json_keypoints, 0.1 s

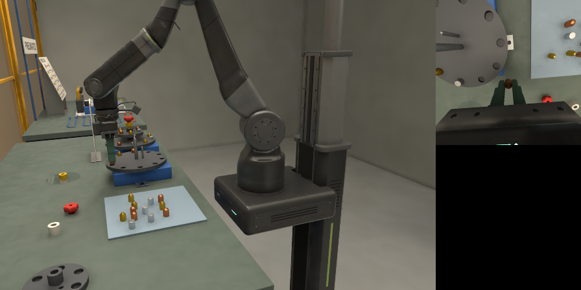R 478 -190 106, 0 1 -100, 0 100 1, 15. Base. Camera 503 847 417, -33 -90 -27, -94 35 -2
{"arm": {"points": [477.4, -190.7, 226.1, 477.7, -207.2, 106.0, 477.8, -172.7, 106.2]}, "base": [0.0, 0.0, 0.000]}

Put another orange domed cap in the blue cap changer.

{"arm": {"points": [478.0, -240.3, 228.1, 478.4, -254.7, 108.1, 478.4, -226.2, 108.1]}}
